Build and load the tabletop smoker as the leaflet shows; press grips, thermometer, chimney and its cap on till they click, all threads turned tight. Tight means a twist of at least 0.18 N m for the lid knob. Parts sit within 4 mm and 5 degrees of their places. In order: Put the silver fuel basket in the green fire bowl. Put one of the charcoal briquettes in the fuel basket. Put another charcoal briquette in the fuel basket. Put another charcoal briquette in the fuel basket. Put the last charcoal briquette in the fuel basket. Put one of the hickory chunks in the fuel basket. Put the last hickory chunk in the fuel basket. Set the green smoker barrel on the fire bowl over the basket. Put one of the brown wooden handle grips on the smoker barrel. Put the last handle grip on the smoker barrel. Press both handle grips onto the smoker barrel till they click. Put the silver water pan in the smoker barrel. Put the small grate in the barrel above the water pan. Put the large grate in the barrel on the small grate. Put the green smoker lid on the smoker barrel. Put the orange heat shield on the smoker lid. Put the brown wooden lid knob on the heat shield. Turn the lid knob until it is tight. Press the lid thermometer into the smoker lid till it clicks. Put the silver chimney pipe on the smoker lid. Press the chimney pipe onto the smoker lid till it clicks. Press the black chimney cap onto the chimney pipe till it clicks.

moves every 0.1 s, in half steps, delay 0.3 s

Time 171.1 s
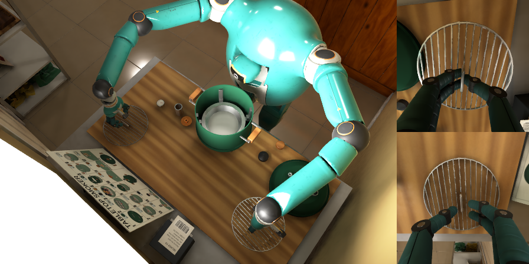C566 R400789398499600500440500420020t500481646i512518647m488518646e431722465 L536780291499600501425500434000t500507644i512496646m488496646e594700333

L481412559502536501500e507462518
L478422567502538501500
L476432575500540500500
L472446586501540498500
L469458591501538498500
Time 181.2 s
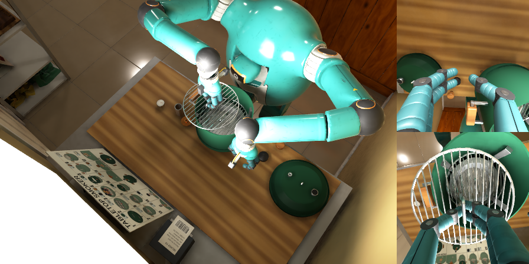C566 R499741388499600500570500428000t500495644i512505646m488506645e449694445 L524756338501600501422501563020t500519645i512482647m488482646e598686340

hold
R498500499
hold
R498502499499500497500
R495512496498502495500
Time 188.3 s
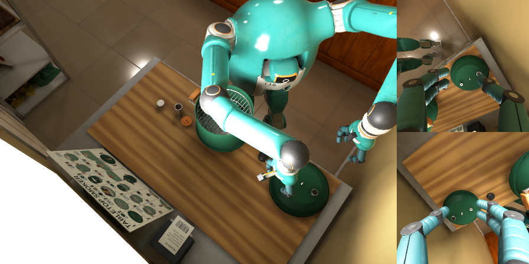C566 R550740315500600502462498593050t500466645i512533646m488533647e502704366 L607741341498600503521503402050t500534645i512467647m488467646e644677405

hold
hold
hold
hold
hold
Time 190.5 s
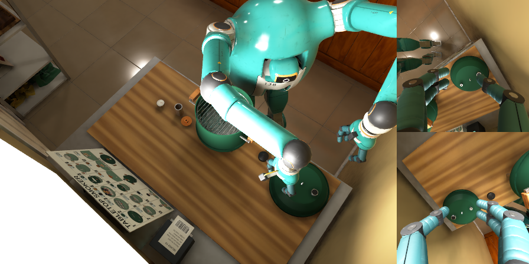C566 R550741315500600502462499592050t500466645i512533646m488533647e502694370 L607742341498600503521503402050t500534645i512467647m488467646e644677405

R498604499499492502500e490544487 L509602493
R496604498500492500500e492546488 L509602493
R496602498500492500500e497548488 L509602493
R498594499500492500500e500544489 L509594495
R501578498500494500500 L507580494
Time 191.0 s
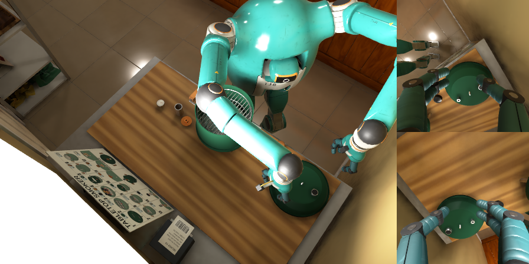C566 R549766314499600502456498590050t500466645i512533646m488533647e499703367 L609766339498600502521503402050t500534645i512467647m488467646e646686400

R498560499500496500500 L506560496498500499500
R498542499500498500500 L505542498
R500520500500498500500 L503520499
L500506500
R500500500
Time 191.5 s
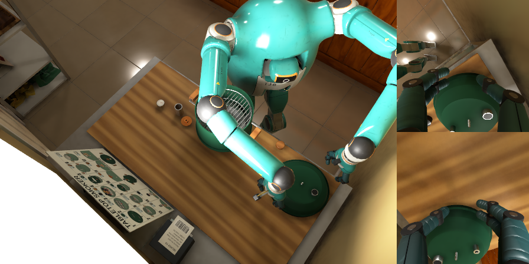C566 R549789314499600502450498587050t500466645i512533646m488533647e499715364 L611789338499600502521502402050t500534645i512467647m488467646e646697395

hold
R500504500 L500504500
R503516499 L499518497
R504532500 L497532497502502501500
R504536500498500499500 L497536497
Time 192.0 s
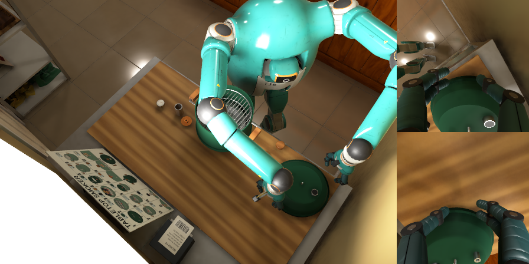C566 R549791314498600502450498586050t500466645i512533646m488533647e499716364 L612792338499600502521502402050t500534645i512467647m488467646e646699394

R504530500 L495530496
R504524500 L497524497
R504522502 L498520499
R502512501 L498514499
hold
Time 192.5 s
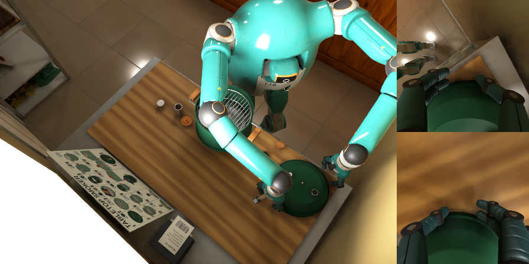C566 R550799313499600501450498586050t500466645i512533646m488533647e500720364 L611800337498600503520503402050t500534645i512467647m488467646e645704392

hold
R504502502e506494501 L496502498
R507504503 L493502497
R515504504 L485502496
R518504508 L481502494
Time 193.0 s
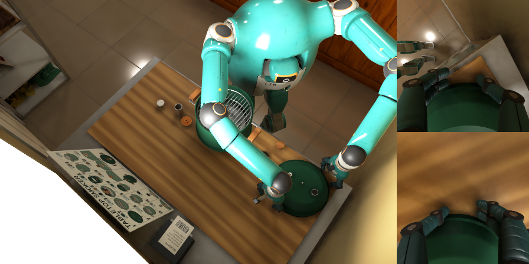C566 R550801314499600501450499586050t500466645i512533646m488533647e500722363 L611802337499600502520503402049t500533645i512467647m488467646e644706391

R522504509 L480502491t500501501
R526504511 L477500492t500502501
R526504511t500499501 L477500492t500503501m500502500
Lt500504501m500503500
Lm500504500
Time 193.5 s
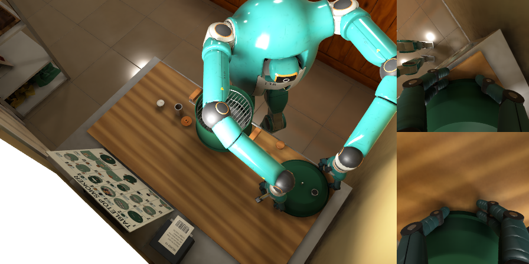C566 R552801314498600500451499587050t500467645i512533646m488534647e502721363 L608802335500600503521503402049t500532645i512467647m488465646e642707391

Rm500498500 L478502495t500505501m500505500
R524502510t500498501 L478500495m500506500
R524492510m500497500 L478488495t500506501
R524482510t500497501 L479478493t500506501m500506500
R524480510 L480478491m500506500
Rt500498500m500496499 L479482493
Lt500501500i500501500m500505499
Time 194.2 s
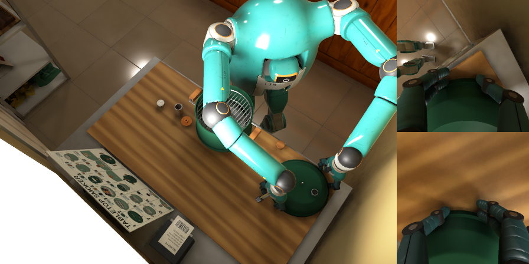C566 R552801314497600500451498587050t500467646i512533646m488535647e503721363 L608801336500600503521503402051t500534646i512467647m488465647e641707390

Rm500496499 Lt500495499i500504500
Rm500496499 Lt500491498i500506499m500508498 B500500499
R524496510t500499499 Lt500490498i500507499m500510498 B500500490
Rm500495499 Li500504499m500510498 B500500478
Lt500496499i500500499m500509498 B500500471
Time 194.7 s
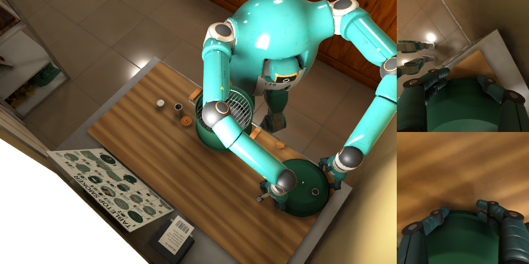C566 R552799314497600500451498587051t500465646i512533646m488534647e503720363 L608799335500600503520503402052t500535646i512469647m488462648e641706391

Lt500499500i500498500m500508499 B500500478
Rm500494499 Lt500501500i500496500m500507499
Lt500501500i500497501
Lt500501500i500497501
Rm500493499 Lt500499499i500499500m500508499
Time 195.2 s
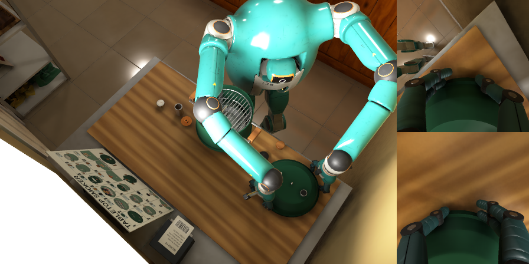C566 R541799315497600501457498590051t500466645i512533646m488535647e496720368 L598799332500600503513503401049t500532645i512472646m488460647e636706385

Lt500495499i500503499m500510499
Lt500493499i500505499m500512499
Rt500500501
Rm500492498 Lt500495499i500502500m500511499
Rt500501500 Lt500498500i500499501m500510499
Lt500499500i500497501m500509499
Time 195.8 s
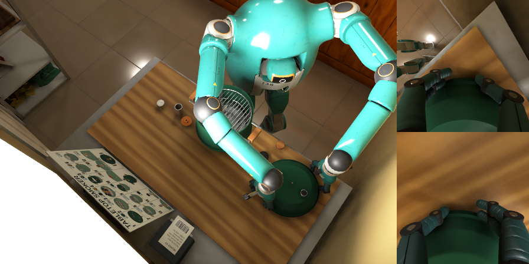C566 R542799315497600501457498590052t500465645i512533646m488535647e496720368 L599799332500600503513503401048t500531645i512473646m488460647e636706385

R525486508m500491498 L479484498t500501500m500508499
R523464512 L480464502t500501500i500497500m500507499
R523440517 L478438506t500501500
R522420520t500501500m500491499 L478418510i500498500
R521410522 L477408512t500499500i500499500
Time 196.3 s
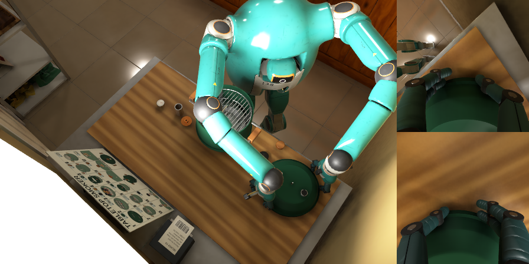C566 R542798316497600501457498590051t500465646i512533646m488534646e496720368 L599798333500600504513503401050t500533645i512472646m488460647e636705385

R522406520m500490499e497446512 L478406510t500496499i500502500m500509499
R522406520502498496500e500446511 L480404511t500494499i500504500m500511499
R521404522e499450513 L480402511
R520408524e499456513 L479406513t500496499i500501499m500510499
R521402522t500502499m500490498e502452516 L477400512t500499500i500499500m500509499
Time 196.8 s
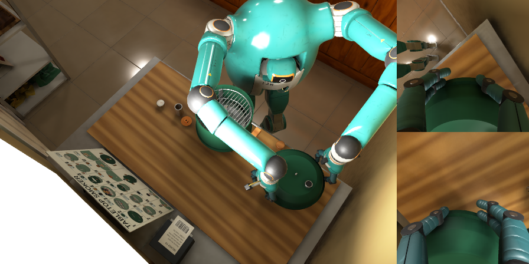C566 R542777319497600501457498590051t500465646i512533646m488534647e492709370 L599778336500600503514503401050t500533645i512470646m488460647e639693390

R521406522m500489498e507456514 L478404515i500497500m500508499
R521404522 L479404513t500501500
R520408524t500502500 L479408513i500497500m500507499
R519420526 L479420517m500506499
R519438532502504496500 L480436515498506504500t500498499i500499500m500508499
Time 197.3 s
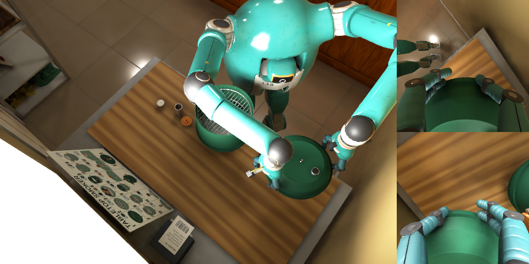C566 R542753323497600501457498590051t500465645i512533646m488534647e490697374 L598754340500600503513503401050t500533646i512472646m488460647e641682397

R516460544500514496500e488470517 L482458505498518504500t500495499i500503500m500510499
R515476552500524496500m500488497e479472519 L483476495498526504500t500493499i500505500m500512499
R514484554500528496500e479476517 L482484490498530504500t500493499
R516490555502530496500t500503499 L482490492498534504500t500495499m500511499
R517488557500530496500 L479488493498534504500t500498499i500499500m500510499
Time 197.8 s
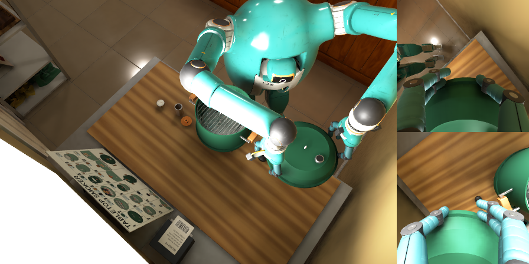C566 R541739331497600501464498593051t500465646i512533646m488534647e488689378 L599739343501600503506503400050t500533645i512471646m488460647e642675402

R519492558500532496500m500487497 L477492497500534504500t500499500i500497500m500509499
R519492558500532496500t500502500 L474494500498534504500t500501500i500496500m500508499
R521492557500532496500e487478520 L474496500498534504500m500507499
R522492555498532495500 L471496501500534504500i500498500
R523492553498532495500m500486497 L469494502501534503500t500498499i500501500m500508499
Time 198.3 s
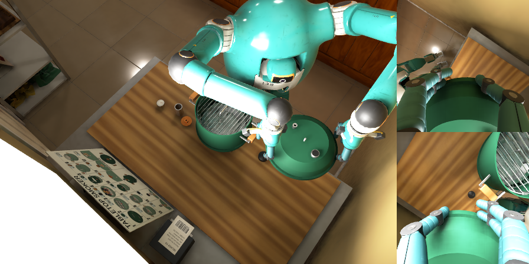C566 R540738345498600502492498600051t500466645i512533646m488534647e480685383 L599738341501600503477503403049t500532645i512472646m488460647e642677400

R522496551500532496500t500503500 L468498504501534503500t500494499i500503500m500511499
R523494547500532496500 L465494505500534504500t500493499i500504500m500512499
R525492548498532495500e502478516 L465494507500534504500t500493499
R528492547497532497500e504474517 L464496508501536503500t500496499i500501500m500510499
R529492545497534497500m500485497e507478514 L462496512501536503500t500498500i500498500m500509499e482496497
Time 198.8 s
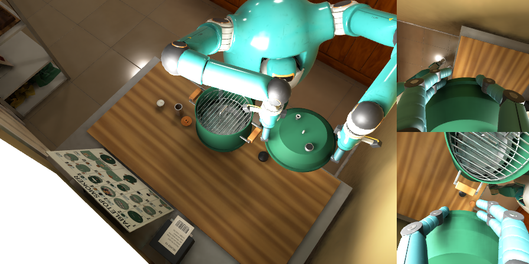C566 R542738360499600502521498598051t500466646i512533646m488534647e475680388 L597738339502600502451503413049t500533645i512472646m488461647e640679399

R527494542498534495500e509482510 L461498514501534503500t500499500i500497500m500508499
R528490540498534495500e509478515 L460490513501536503500t500500499i500497500m500507499
R526494531498528495500 L463496515501530503500t500500499i500497500
R520496509 Lm500506499
R514492493497506497500t500503499m500484497 L481496514503508503500t500497500i500501500m500508499
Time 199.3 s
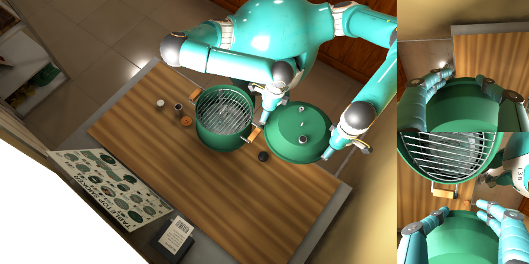C566 R546738374499600502548498588051t500466646i512533646m488534647e475675392 L592737339503600500428502431050t500533645i512472646m488460647e638680398

Lt500493499i500504499m500510499
Lt500492499i500505499m500511499
B499499497
Lt500495499i500501500m500510499 B497497487
Rm500483496 Lt500498499i500498500m500509499 B493495472
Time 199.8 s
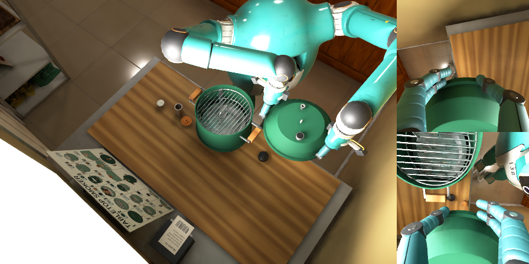C566 R547738378499600503555498583050t500466645i512533646m488534647e476673394 L590737339502600500422502438049t500533645i512472646m488461647e636680397

Lt500499500i500497501m500508499 B488492457
Lt500499500i500496501m500507499 B485489445
Lt500499500 B483487436
Rm500483496 Li500499500 B481486430
Lt500496499i500501500m500508499 B481486429
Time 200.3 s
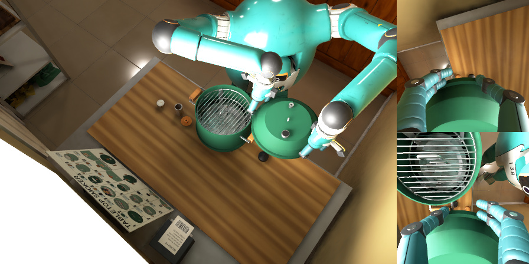C566 R536738383499600503563498578050t500466645i512533646m488534647e468673403 L575738340502600500416502446049t500533645i512472646m488461647e629680394

Rm500482496 Lt500495499i500502500m500509499 B481487432
Lt500494499m500510499 B483489439
Rt500502500 Lt500495499m500509499 B486491448
Lt500497500 B490493461
Lt500498500i500499500m500507500 B494495476
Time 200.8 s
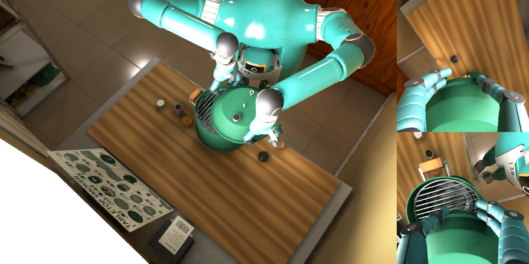C566 R508738403500600503581498559050t500466645i512533646m488534647e448673438 L534737351503600500405502469050t500533645i512472646m488461647e601680389

Lt500499500i500498500 B498498490
Rt500503499 Lt500499499i500497500m500506499
Rt500504499 Lt500500499m500506499
Lt500499499
Lt500495499i500502500m500508499
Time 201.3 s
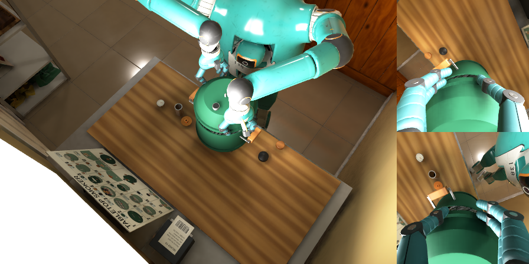C566 R499738412501600503586498550051t500465646i512533646m488533647e442673458 L519737358503600499402502479050t500534646i512471646m488461647e587680389

L489496521502504501500t500492499i500505499m500510499
Lt500492499m500511499
L491496520
Lt500495499i500500501m500510499
Lt500497500i500498501m500508499
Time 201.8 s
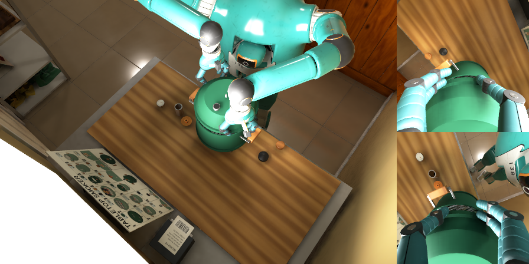C566 R499738412501600503586498550050t500465645i512533646m488533647e442673457 L520737357503600499402502479049t500533645i512472646m488461647e587680389

R504496486t500504500 L491500522t500499500i500497501m500507499
R503508488496504498500 L486516522506506502500i500497500
R500522489496506498500 L482530523506508502500t500499500i500497500m500506499
R498526488496506498500 L480534522506508502500t500500499
R499524487496504498500 L483530523t500499500
R504520486t500505499 L488524523t500497499i500501500m500508499
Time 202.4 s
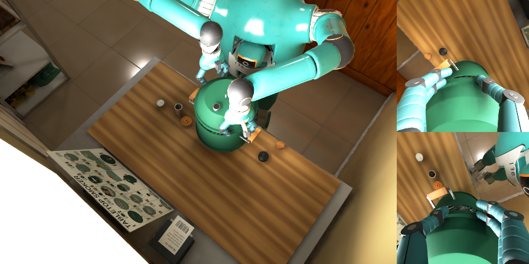C566 R499739412500600503587498550050t500465646i512533646m488533647e442673457 L519739358502600499402502479050t500533645i512472646m488461647e587681389

R506516487 L491520522t500493499i500504499m500510499
R504514485 L491520520t500492498m500511499
R503512484t500501499i500503500m500486496 L492518518t500493499
R501504492e501496503 L493510510t500496499i500499500m500509499
R498498499t500500499m500487496 L497500501t500502500i500494501m500505500
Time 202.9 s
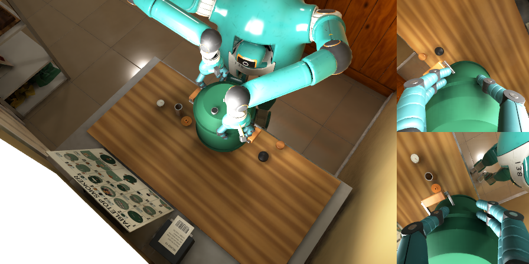C566 R498747413500600504588498548050t500466646i512533646m488533647e440676455 L518747358502600500402502481050t500534645i512471646m488461647e586684387

R496498505m500488497 L503500493t500505501i500491501m500503500
R494496508t500501500m500491498 L504500485t500505501i500492501
R494496513t500499500m500496499 L507500479t500505501
R494498515t500498500m500504501 L507500479t500502500
R496500509t500498501m500511503
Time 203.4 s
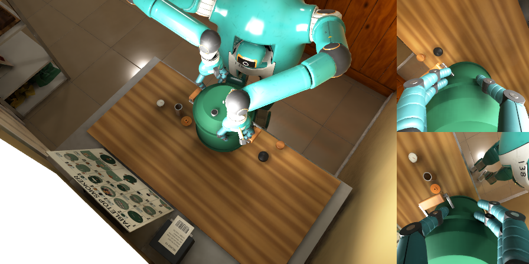C566 R498749414501600502588498548049t500465645i512535646m488527645e439676456 L518749357501600501402502482050t500534645i512469646m488464647e586686386

Rm500512503
Rm500509502 L500498500
Rm500505500
hold
hold
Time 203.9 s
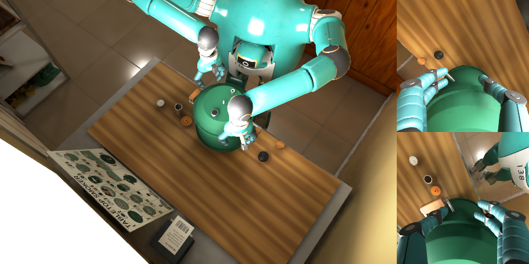C566 R497749416501600502588498548053t500463645i512535646m488531646e438676459 L519749354501600502402501483056t500538646i512464647m488464647e586687385

Rt500497501i500503501m500503501
Rt500487503i500513503m500513503
Rt500477503i500524503m500523503
Rt500468500i500533500m500533500
Rt500476498i500526498m500527498
Rt500483496i500517497m500517497
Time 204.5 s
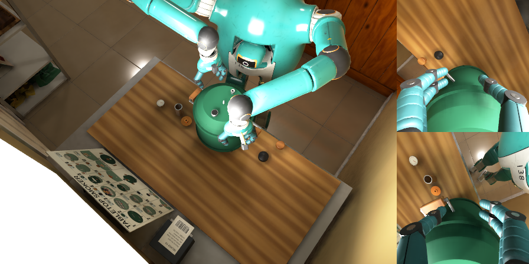C566 R497749416501600502588498548069t500456648i512542648m488542648e438676459 L519749354501600502402501483056t500538646i512464647m488464647e586687385

Ri500507498
hold
hold
R500484500 L500484500
R498458499t500501500i500499500 L502458501t500499500i500501500m500501500
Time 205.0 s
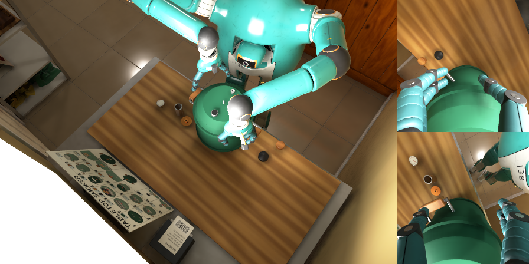C566 R497749416501600502588498548126t500426646i512573647m488573647e438676459 L519749354501600502402501483056t500538646i512464647m488464647e586687385

R483448510500496500500t500510500i500491500m500491500 L523452508500492500500t500498500
R457458525499490497500t500513501i500488500m500488500e469502556 L555468519500480500500t500495499i500504499m500504499
R433470534499482497500t500512500i500489500e453516573 L582484527500472500500t500496500i500504500m500504500
R415476535497478497500t500508499i500490499m500490499e447530582 L597494533500466500500t500497500i500502500m500502500e604464516
R405486518498476495500t500506499i500490499m500490499e451540573 L603506534500464500500t500494500i500504500m500505500e607472520
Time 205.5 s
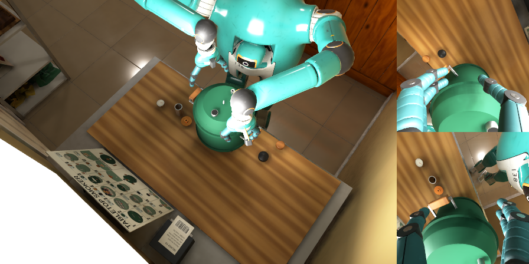C566 R494741418501600502587498550121t500430646i512569647m488569647e437675462 L522742355501600502402501479055t500537646i512465647m488465647e588684387

R400492490498476495500t500505500i500489500m500489500e465536550 L601514535500462500500t500498500i500501500m500501500e605482524
R401498466499476497500t500506500i500488500m500488500 L588544529502460501500t500501500e587500516
R405498453496476498500t500507500i500488496m500488497 L566570520502460501500t500502500
R410512446497474497500t500508500i500488493m500488493 L548596516503462499500
R415526444495470496500t500508500i500487486m500487487 L534602512500464500500
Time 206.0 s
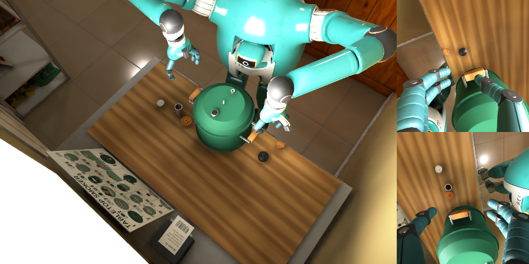C566 R470736421506600500574495567092t500443645i512552647m488552647e424683481 L548743363500600501415500448044t500531645i512469646m488469647e615677391

R439550450496476498500t500508498i500488487m500488487 L528604510500464500500e512524488
R473576458498486499500t500509494i500489491m500489490e496520474 L530604511500464500500e502524486
R505592469t500509491i500490496m500490495e497518471 L528598512500466500500e503528484
R526594481t500511488i500494499m500491499e498518473 L527588509499468502500e502526486
R538598488t500511489i500495500m500495500e500520470 L522574509500474500500e497522486
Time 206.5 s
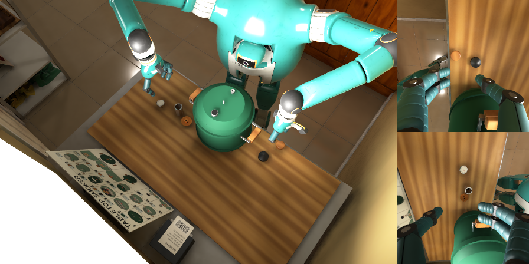C566 R449744408510600500557495582060t500454645i512531633m488532633e421690479 L560769367500600501438501421046t500532645i512469646m488469647e626682390

R542598490498500499500t500509493i500496500m500496500e500522465 L517556507500482500500e496516489
R541598491t500507497e504522460 L507532503500490500500
R543596492t500506499 L502512501500496500500
R541588491t500505500
R536584492 L502502501
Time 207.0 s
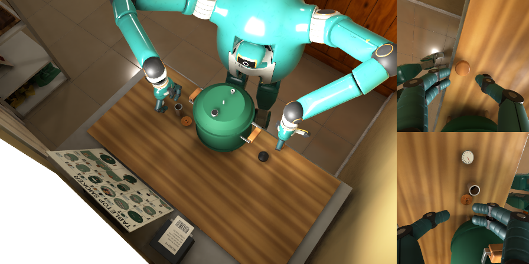C566 R457770403510600499556495582035t500470630i512522631m488522631e421696470 L566790369499600501459501409046t500532645i512469646m488469647e626688386

R529566493t500504499i500498499m500498499
R521548496t500500499i500499500m500499500
R512528498t500502499i500498499m500498499
R504512500t500501500i500501500m500501500
hold
